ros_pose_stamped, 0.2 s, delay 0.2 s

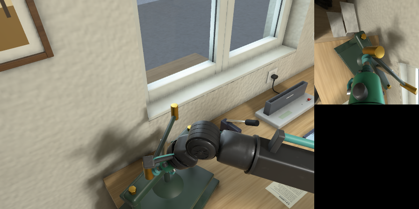R 900 -78 349, 65 -6 -76, 61 -56 56, 40. Camera 766 298 856, 22 -78 -58, -97 -21 -8
pose: {position: {x: 0.8997, y: -0.0784, z: 0.3485}, orientation: {x: 0.833, y: 0.429, z: 0.294, w: 0.187}}
gripper: {position: 0.0400}

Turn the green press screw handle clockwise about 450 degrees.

pose: {position: {x: 0.9858, y: -0.1098, z: 0.3462}, orientation: {x: 0.835, y: 0.417, z: 0.300, w: 0.197}}
